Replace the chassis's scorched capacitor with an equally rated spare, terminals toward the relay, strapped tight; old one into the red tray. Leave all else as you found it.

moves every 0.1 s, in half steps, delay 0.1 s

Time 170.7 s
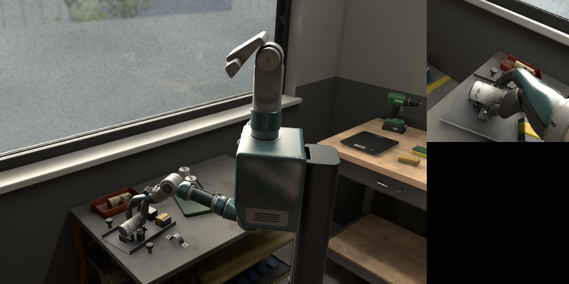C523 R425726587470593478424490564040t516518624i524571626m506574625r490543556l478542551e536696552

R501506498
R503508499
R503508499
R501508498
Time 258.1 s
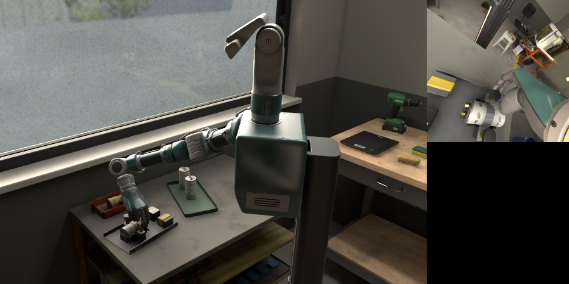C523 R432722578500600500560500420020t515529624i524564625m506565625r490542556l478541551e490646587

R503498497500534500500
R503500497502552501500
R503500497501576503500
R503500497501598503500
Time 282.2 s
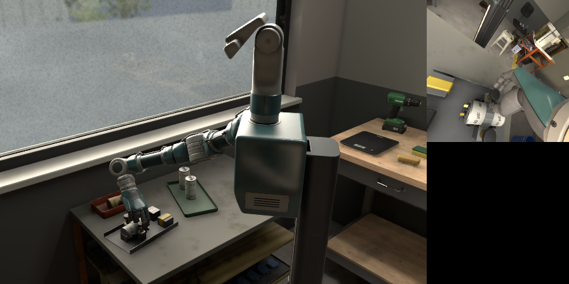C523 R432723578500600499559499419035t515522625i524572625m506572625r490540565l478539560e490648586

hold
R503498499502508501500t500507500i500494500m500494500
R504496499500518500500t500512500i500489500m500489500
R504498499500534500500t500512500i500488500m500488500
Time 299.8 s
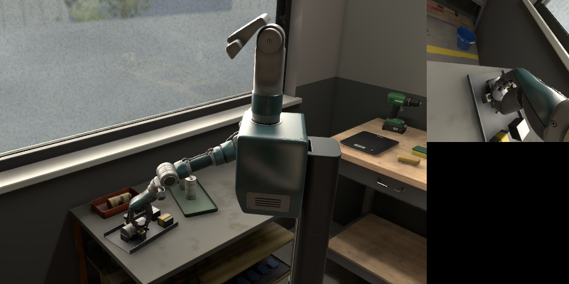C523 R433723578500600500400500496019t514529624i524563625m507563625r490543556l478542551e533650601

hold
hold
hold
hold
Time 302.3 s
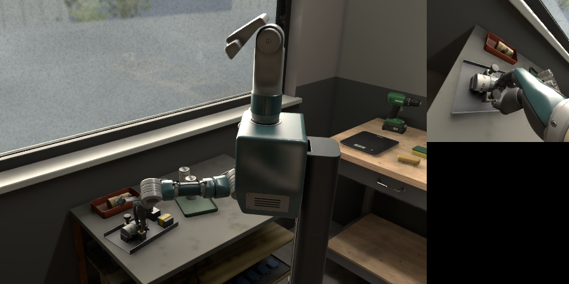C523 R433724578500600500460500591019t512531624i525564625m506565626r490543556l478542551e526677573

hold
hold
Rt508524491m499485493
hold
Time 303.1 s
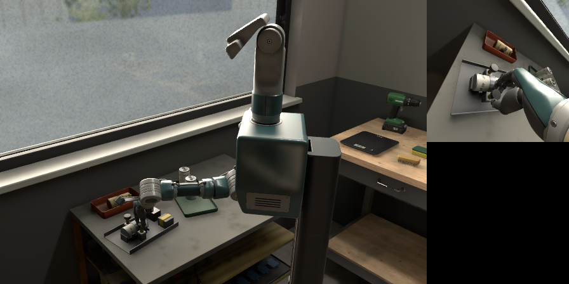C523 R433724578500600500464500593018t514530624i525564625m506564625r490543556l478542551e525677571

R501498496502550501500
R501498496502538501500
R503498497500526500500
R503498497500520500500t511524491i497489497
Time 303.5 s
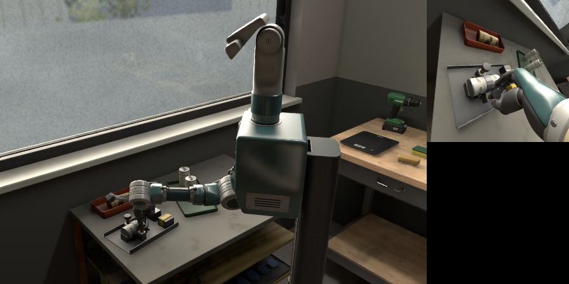C523 R433724578500600500496500600018t512531624i525564625m506564625r490543556l478542551e518680563

R503498499500518500500
R503498499500500500500
hold
hold
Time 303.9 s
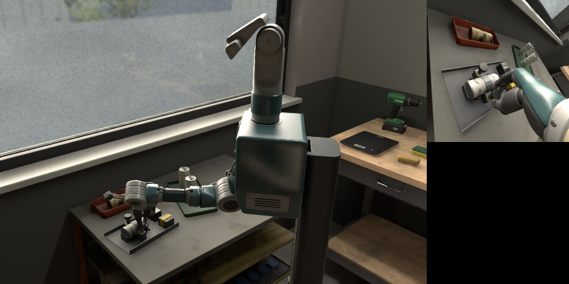C523 R433724577500600500505500600018t512531624i524564625m506564625r490543556l478542551e516680561

hold
Rt512525491i497488496
Rt511523492i497489496m499487494
R501498496500500500500t505510498i499495499m500494498
R499498496500498500500t499500500i501500500m501500500
R499496496500490500500t500499500i500501500m501501500
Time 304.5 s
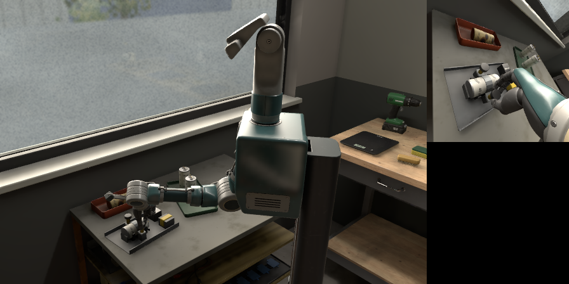C523 R433724578500600500503500600019t513530624i524564625m505564625r490543556l478542551e516680561

R499496496500482500500t500499500i500502500m500502500
R501496498500472500500t501498500i499502500m500502500
R501494498500460500500t501496500i500503500m500503500
R503494499500442500500t502493500i500505500m500506500r500500503l500500503
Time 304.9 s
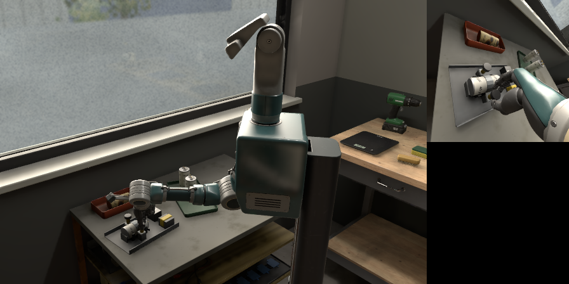C523 R433723577500600500490500599024t512528624i525567626m506567626r490543556l478542551e519680564

R503496499500422500500t502495500i500504500r500499504l500499503e557468572
R503496499500410500500i499503500m500502500r500498507l501498506
R503498499500408500500r500499504
R503500497500408500500r500501503l500500503
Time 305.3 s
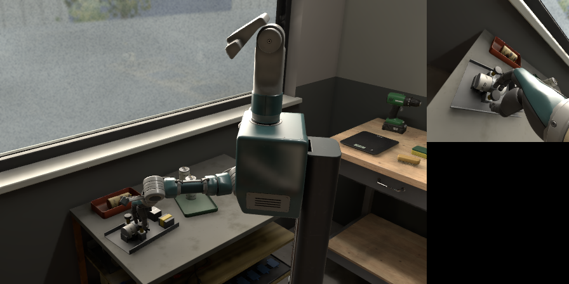C523 R433723578500600500440500580035t514522624i524571626m506573626r490541561l478540555e530674578

R501500496498406499500r500500502l500500502
R501504498498406499500r500500502
R502504501498408499500
R501502503500436500500r500499501l500500501
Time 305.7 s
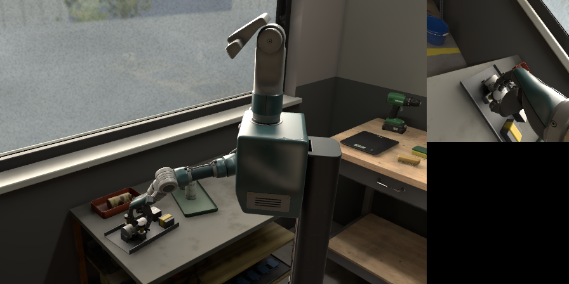C523 R433723577501600500402501522035t515522624i524572626m506572626r490541564l478540558e536660594

R501498504499474502500r500499501
hold
R503498497
hold
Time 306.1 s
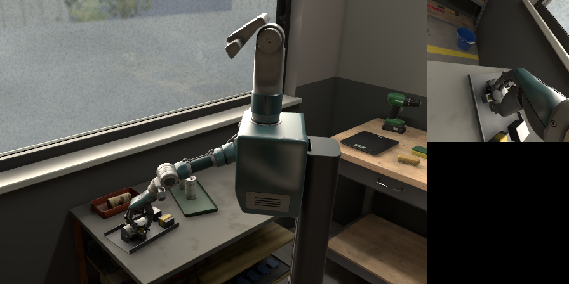C523 R433724578500600500400500493035t515522624i524572626m506572626r490540566l478540559e534652600

hold
hold
R501498498
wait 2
R503498499t500501500i500498500m500498500
Rt500507500i500492500m500493500
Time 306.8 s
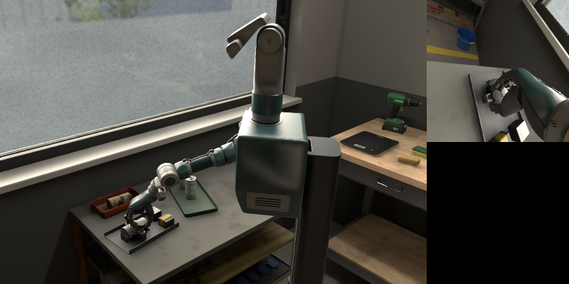C523 R433724578500600500400500494035t515522624i524572626m506572626r490540566l478540559e534652600

Rt500512500i500487500m500487500
R501498498t500512500i500487500m500488500
Rt500506500i500497499m500498499
Rt501511496i499495497m500496496r500500499l501500499
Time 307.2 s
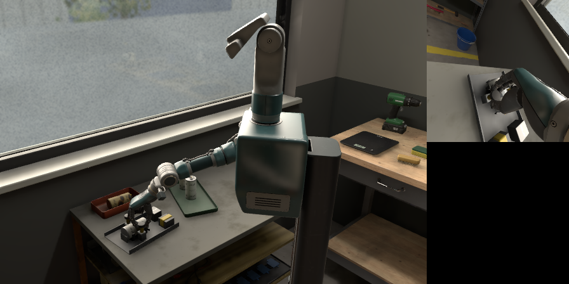C523 R433723578500600500400500494021t515527626i525563627m506563627r490540566l478540559e534652600

Rt502521492i498491496m500492495r500500497l501500497
Rt503525490i497487495m499488494
Rr500500497
R501498498500504500500t503525491i498485495m499487495r500500497l500500498
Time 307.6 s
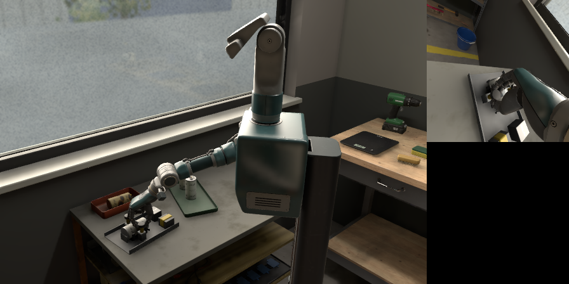C523 R433724578500600500400500494019t515530624i524564625m506564625r490540563l479540557e534652600

R501496498500510500500l500500498
R501496498500522500500r500500497l501501498
R501498498502534501500l501501498
R501498496502542501500i497487496r500501497l500501498e507532477
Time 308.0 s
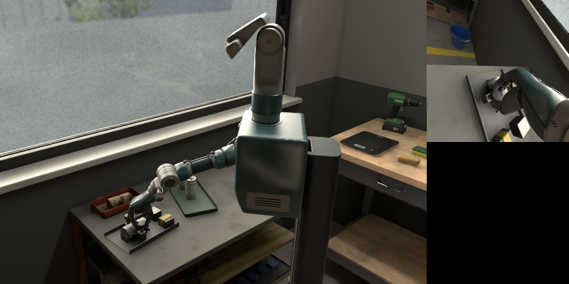C523 R433724578500600500400500505018t513529624i525563625m506563625r490540560l479540554e535654599

R503496499501546503500
R503496499499540502500t509525491l500500498
R503496499500528500500t511525491m500486494r499501498l500501498
R503498499500486500500
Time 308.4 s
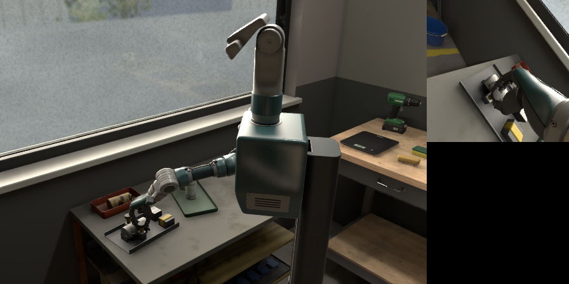C523 R433724578500600499406500534017t508530624i525561625m506564626r490541557l479541552e536661593

Rt513525491r500501499
hold
R501498496
Rt512525491i496487495r499501500
Rt507513496i498493498m499493497r500501500
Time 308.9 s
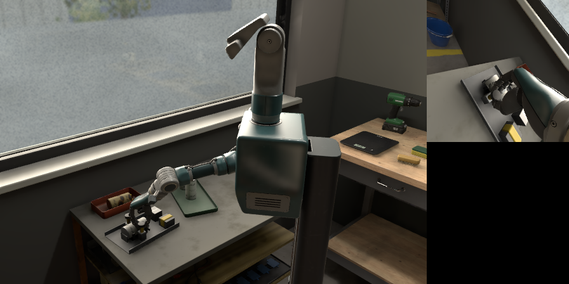C523 R433724578499600499403500526018t511530624i525562625m507564626r490542556l478542551e536660594

Rt500501500i501500500m500499500r500499500
Rt500499500i501501500m500501500r500499500
Rt500499500i500502500m500502500
Rt501499500i499502500m500502500
Rt501498500i499503500m500502500
Rt503492500i499509500m500507500r500500503l500499503
Rt504493500r500499503
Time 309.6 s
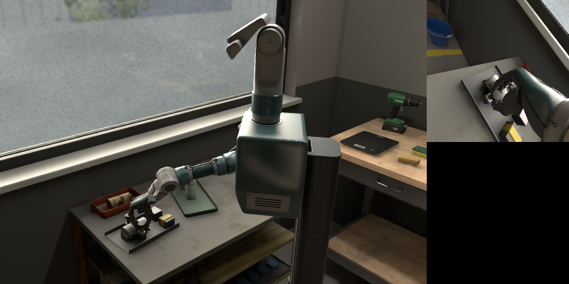C523 R433723578500600499404500526025t510526624i525566626m506568626r490541556l478542551e536660594

Rr500499507l501498506
Rt502499500l500499503
Rr500499504l500500503
Rr500500502l500500502
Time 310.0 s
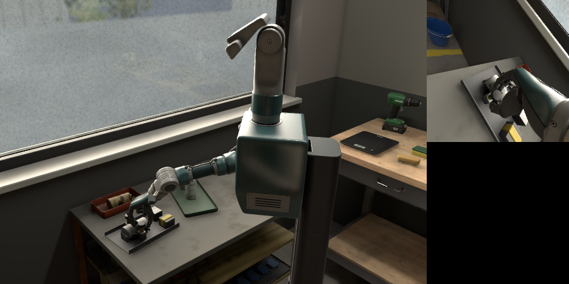C523 R433723578500600499404500526038t514520624i524573626m506574626r490540563l478540556e536660594

Rt501500500r500500502
Ri499500499
Rl500500501
Ri499500500r500500501
hold
R503494497503502503500t500494500i500506500m500506499l501499501
R503488497503504509500t500488500i500512500m500511499
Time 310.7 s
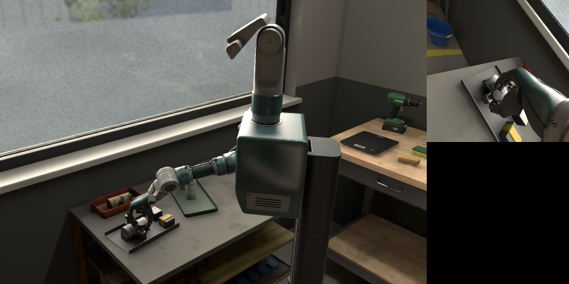C523 R433723578500600499404500526038t515520624i523573625m506574626r490540566l478540559e536660594

R504474493507506519500t500484500i500516500m500516499
R509458492511510531500t500482500i500517500m500517500
R516440488516512543500t500482500i500517500m500517500
R524424482518514550500t500483499i500513500m500516501
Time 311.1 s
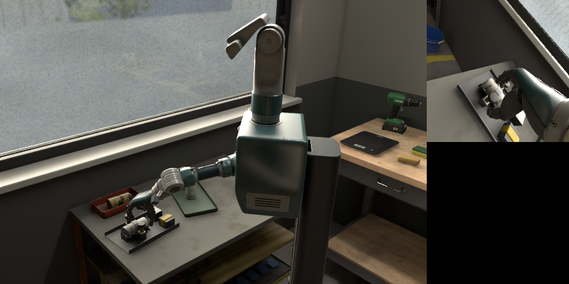C523 R433718578486599505406485531071t515504624i523590626m506590625r490540566l479539560e542661592

R532418479517516552500i500507499m500511500
R532422479516516549500i500504499e580538425
R526438485513514538500e560530431
R516458490509508524500
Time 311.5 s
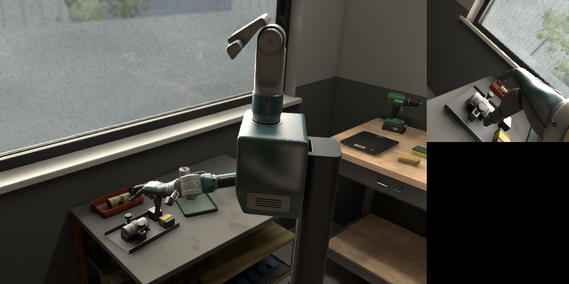C523 R438701575453586520422449537096t515488623i523602626m507606625r490540566l479539560e560669580

R508478494506504514500
R503492497
hold
hold
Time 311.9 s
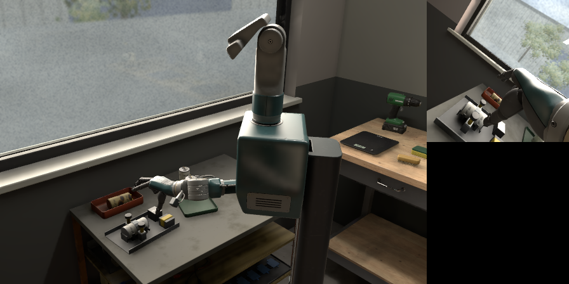C523 R440695575444579526431438538096t515488623i524605624m507607625r490540566l479539560e566672572

hold
hold
hold
R501500496
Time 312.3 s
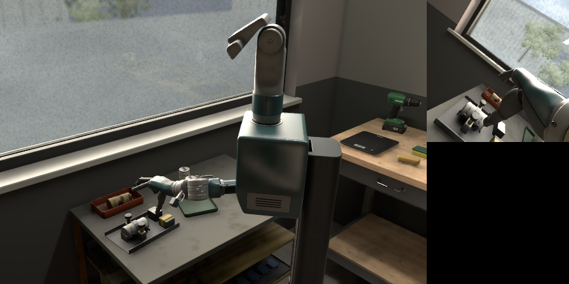C523 R440695575444579526431438538096t515488623i524605624m507607625r490540566l479539560e566672572

hold
hold
hold
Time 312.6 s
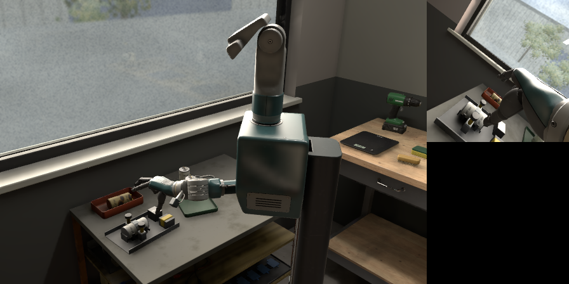C523 R440695574444579526431438538096t515488623i524606624m507607625r490540566l479539560e566672572

hold
hold
hold
hold
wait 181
done
